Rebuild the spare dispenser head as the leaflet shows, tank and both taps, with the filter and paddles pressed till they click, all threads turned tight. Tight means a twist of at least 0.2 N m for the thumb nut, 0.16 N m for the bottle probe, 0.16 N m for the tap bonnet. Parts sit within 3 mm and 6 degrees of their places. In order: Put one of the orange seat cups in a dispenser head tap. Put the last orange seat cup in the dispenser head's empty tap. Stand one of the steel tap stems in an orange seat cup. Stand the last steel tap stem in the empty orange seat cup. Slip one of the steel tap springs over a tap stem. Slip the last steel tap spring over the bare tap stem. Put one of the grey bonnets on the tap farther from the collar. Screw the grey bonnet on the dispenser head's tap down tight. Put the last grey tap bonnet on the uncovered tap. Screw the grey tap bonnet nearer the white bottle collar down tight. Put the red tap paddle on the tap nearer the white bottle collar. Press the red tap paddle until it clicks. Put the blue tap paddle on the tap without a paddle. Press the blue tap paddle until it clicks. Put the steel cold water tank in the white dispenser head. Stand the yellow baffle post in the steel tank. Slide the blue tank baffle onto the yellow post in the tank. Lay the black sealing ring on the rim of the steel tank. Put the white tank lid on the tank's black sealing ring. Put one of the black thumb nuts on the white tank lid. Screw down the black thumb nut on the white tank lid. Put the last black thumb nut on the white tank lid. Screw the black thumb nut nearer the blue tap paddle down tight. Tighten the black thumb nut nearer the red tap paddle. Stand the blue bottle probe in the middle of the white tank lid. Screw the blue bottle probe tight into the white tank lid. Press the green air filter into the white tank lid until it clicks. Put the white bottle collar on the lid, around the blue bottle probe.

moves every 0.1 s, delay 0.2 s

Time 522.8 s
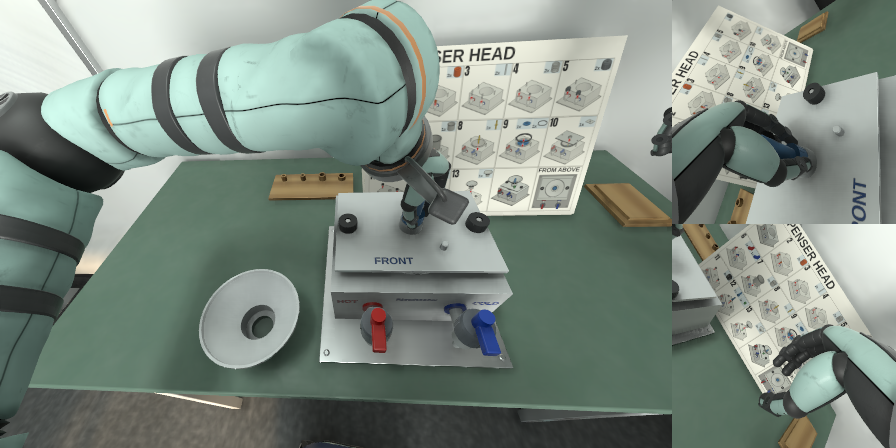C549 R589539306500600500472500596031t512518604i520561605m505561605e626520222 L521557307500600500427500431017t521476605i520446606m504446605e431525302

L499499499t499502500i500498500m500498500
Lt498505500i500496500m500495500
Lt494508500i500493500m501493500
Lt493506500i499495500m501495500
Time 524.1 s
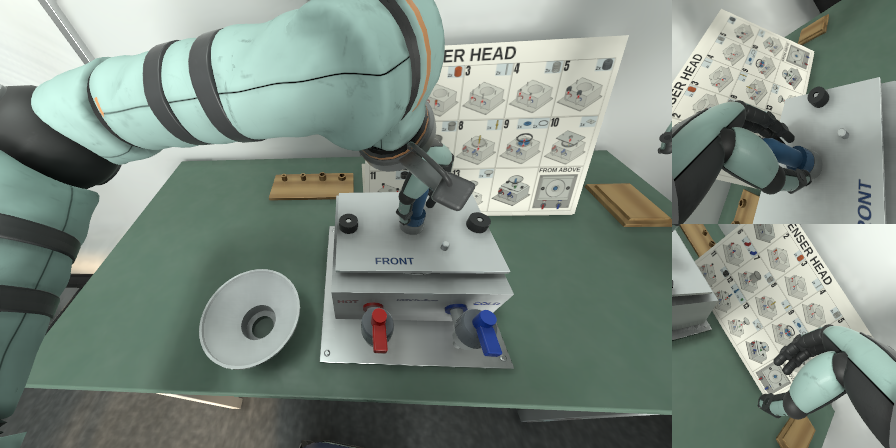C549 R595539307500600500473500596035t512516604i520564605m505563605e626520219 L521552307500600499427500431034t513484605i520438606m505437605e432520300

R545511504501511500500 L474466505500496500500
R546514504501511499500 L461477509500495500500
R545516504501511499500 L453489511500495500500
R545518503501511499500 L450496512500496500500
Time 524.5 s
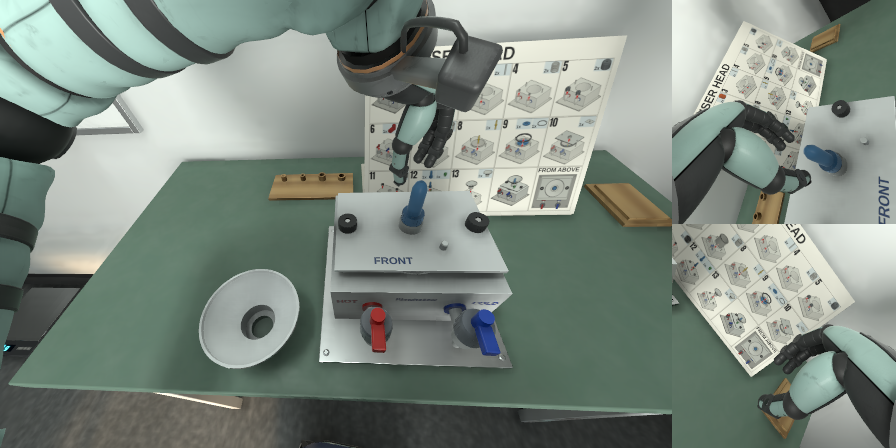C549 R614544309499600501489499599035t512516604i520564605m505564605e627521215 L514536309500600500430500429034t513484605i520438606m505437605e423513296

R544520503501511499500 L450499512500497500500
R544521503501511499500 L450500512500497501500
R543522504501510499500 L449502512500496501500
R542524504501510499500 L449503512500496501500
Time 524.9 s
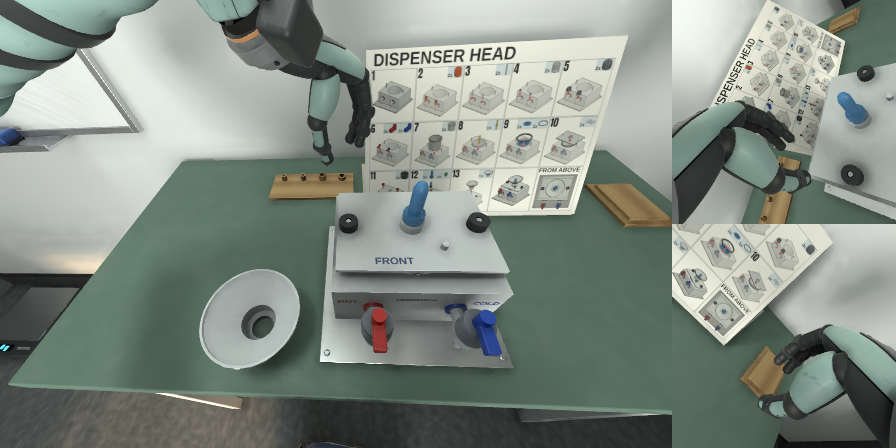C549 R635553311500600502506498600036t512516604i520564605m505564605e627523214 L493535314501600500434501425034t513484605i520438606m505437605e404516290

R542525503501510499500 L449503512499497501500
R541526503501510499500 L450503511499497501500
R540527504501511499500 L450503512500497501500
R537526504501510499500 L450503512500497500500
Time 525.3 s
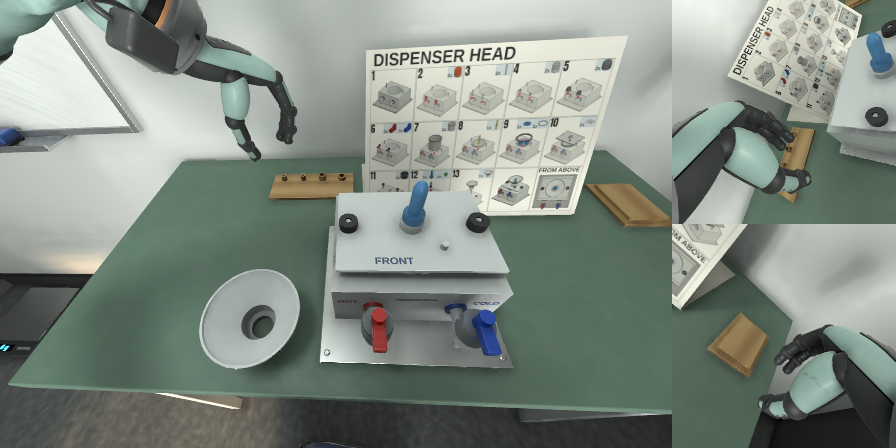C549 R654564312500600503520497598036t512516604i520564605m505564605e628527219 L471536320501600500438500421034t513484605i520438606m505437605e388520279

R533524503501509499500e499513520 L450503512500496500500
R526519502501506498500e499510520 L453502511500496501500
R518513502500503498500 L458501509500497501500
R510507501 L466500507
